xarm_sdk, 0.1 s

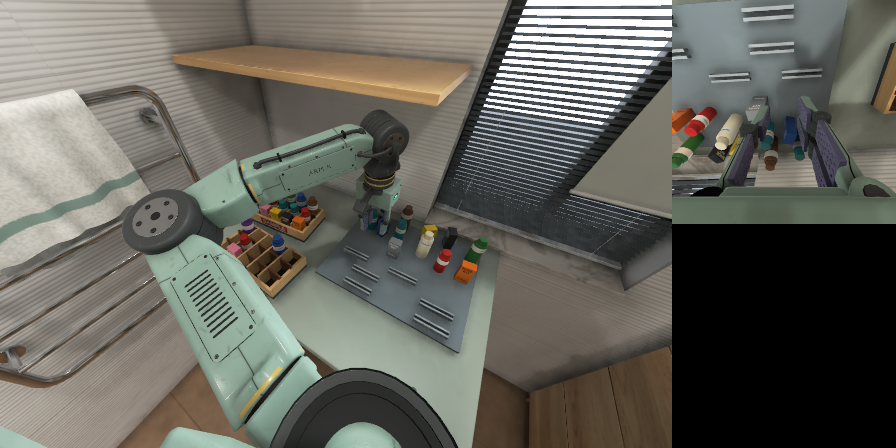R 669 36 142, 13 -4 -99, 35 94 1, 35. Base. Camera 235 22 546, 70 19 -69, 26 -96 0
arm.set_servo_cartesian([669.2, 35.6, 141.6, 179.7, 7.8, 159.2])
arm.set_gripper_position(250)
base.move(0.0, 0.0, 0.0)

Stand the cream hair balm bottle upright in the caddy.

arm.set_servo_cartesian([685.2, -15.2, 138.4, 179.7, 5.3, 158.9])
base.move(-0.1, 0.2, 0.0)
